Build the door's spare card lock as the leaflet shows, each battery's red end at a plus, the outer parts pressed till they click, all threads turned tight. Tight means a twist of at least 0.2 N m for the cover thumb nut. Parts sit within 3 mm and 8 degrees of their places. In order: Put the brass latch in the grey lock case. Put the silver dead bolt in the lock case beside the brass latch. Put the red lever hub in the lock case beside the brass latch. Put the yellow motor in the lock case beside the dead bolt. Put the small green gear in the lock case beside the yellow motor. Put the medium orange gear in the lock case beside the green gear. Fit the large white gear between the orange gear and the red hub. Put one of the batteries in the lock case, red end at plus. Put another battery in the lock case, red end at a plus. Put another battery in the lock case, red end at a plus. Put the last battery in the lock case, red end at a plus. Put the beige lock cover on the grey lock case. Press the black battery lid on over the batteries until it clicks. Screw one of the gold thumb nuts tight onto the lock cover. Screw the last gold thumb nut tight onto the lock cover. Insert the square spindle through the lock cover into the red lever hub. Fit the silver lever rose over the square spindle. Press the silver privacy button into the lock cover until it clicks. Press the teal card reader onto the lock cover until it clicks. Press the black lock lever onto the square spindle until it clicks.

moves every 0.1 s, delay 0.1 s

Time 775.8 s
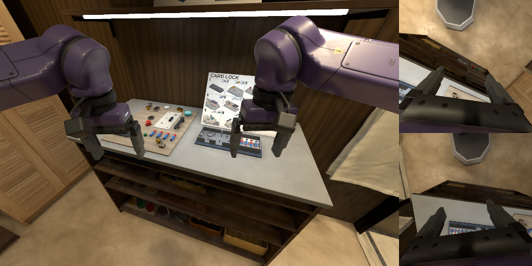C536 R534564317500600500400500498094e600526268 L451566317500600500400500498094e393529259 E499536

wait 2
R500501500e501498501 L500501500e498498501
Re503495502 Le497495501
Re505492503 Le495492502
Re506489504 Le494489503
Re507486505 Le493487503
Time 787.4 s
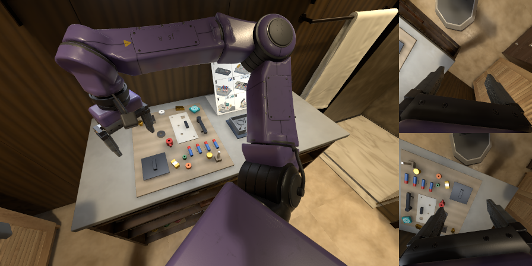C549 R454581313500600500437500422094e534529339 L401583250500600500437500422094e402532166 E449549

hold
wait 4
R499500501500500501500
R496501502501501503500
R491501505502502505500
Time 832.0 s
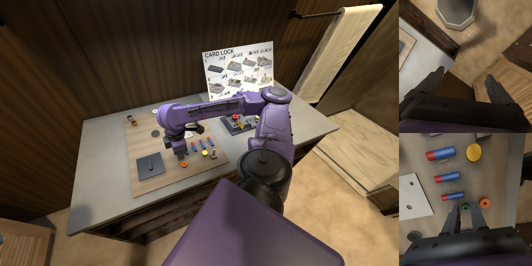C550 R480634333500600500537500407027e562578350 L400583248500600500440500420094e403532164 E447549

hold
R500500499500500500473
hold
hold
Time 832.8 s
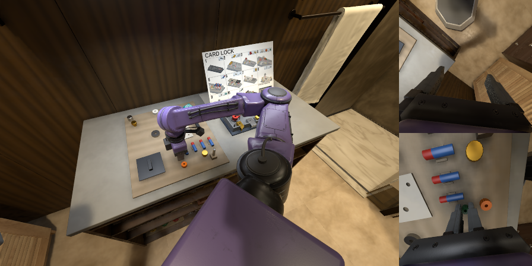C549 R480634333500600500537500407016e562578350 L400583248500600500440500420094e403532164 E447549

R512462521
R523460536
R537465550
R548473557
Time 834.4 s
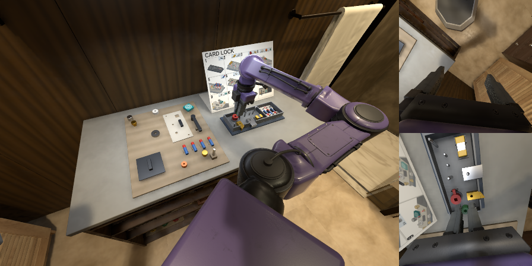C549 R549618383500600500537500407016e598568316 L400583248500600500440500420094e403532164 E447549

R563509544
R551512539
R532510527
R517506515
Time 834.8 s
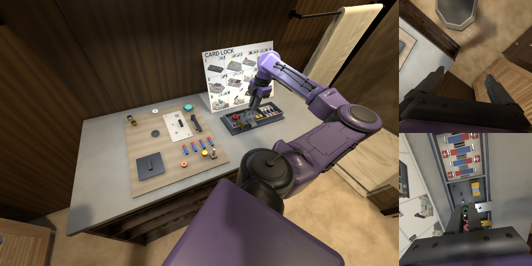C550 R569620396499600499537500407016e598570317 L400583248500600500440500420094e403532164 E447549

R505502506
hold
hold
hold
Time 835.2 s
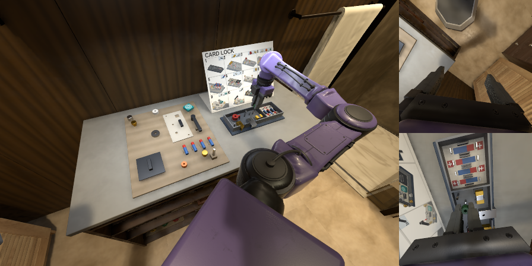C549 R572621398500600500537500407016e597571318 L400583248500600500440500420094e404532164 E447549

R499507500
R499513500
R499519500
R500521500
R500521500
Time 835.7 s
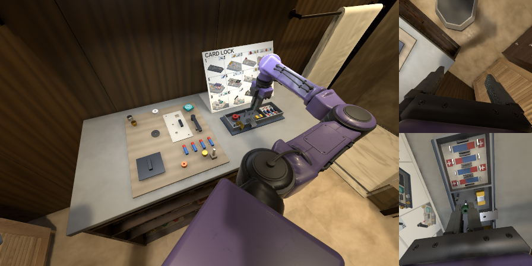C549 R572624398500600500537500407016e597572318 L400583248500600500440500420094e404532164 E447549

R500519500
R500516500
R499515500
hold
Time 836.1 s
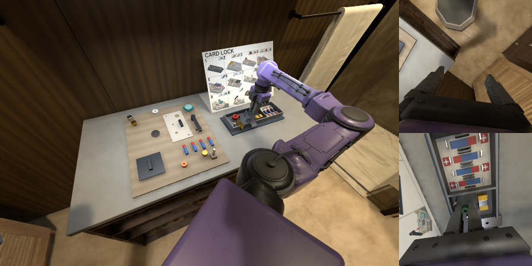C549 R572631399500600500537500407016e597573319 L400583248500600500440500420094e403532164 E447549

hold
hold
R500501500
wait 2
R500501500499500500510
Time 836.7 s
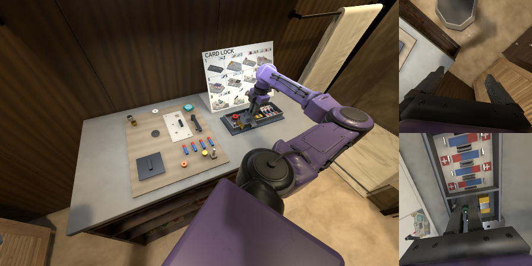C549 R572633398500600500537500407016e597573319 L400583248500600500440500420094e404532164 E447549

R500501500499500500505
hold
R500500500
R500492500
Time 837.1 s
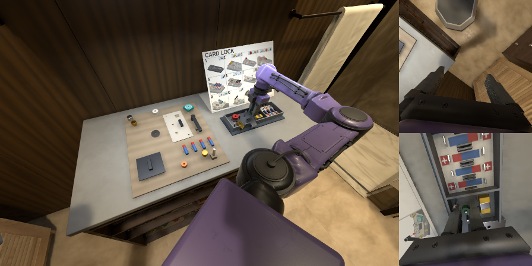C550 R572633398500600499537499407021e597573319 L400583248500600500440500420094e404532164 E447549

R500480500
R499468499
R497462497
R488465487500504500500
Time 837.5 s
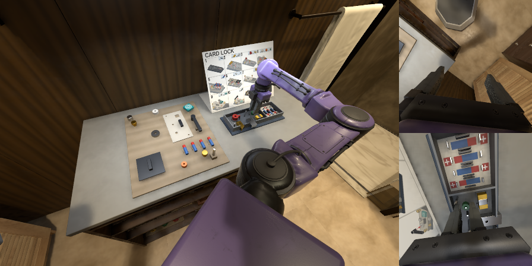C550 R571626398500600500537500407021e597572318 L400583248500600500440500420094e404532164 E447549

R475473474500509499500
R458482460500515499512
R444488452500519499500
R434493448500521499500
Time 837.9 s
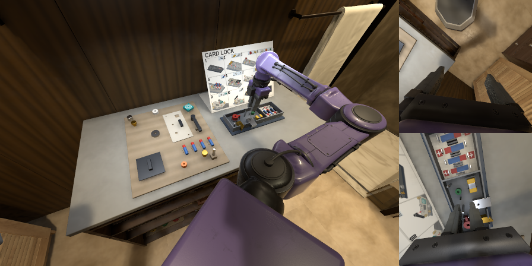C549 R561618389501600500525500403021e599568314 L400583248500600500440500420094e403532164 E447549

R428497448500522499500
R425499449500523499500
R423501450499523499500
R423501451499523499500
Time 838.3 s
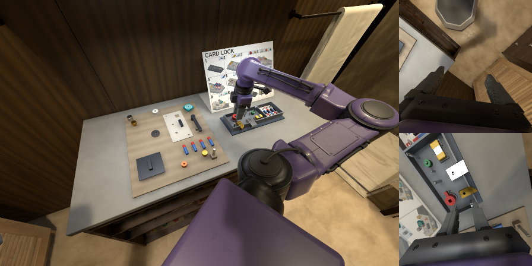C549 R542617375503600501505501400033e599564314 L400583248500600500440500420094e404532164 E447549

R422501451499523499500
R423501449499523499500
R424501447499523499500
R427502444499523499500
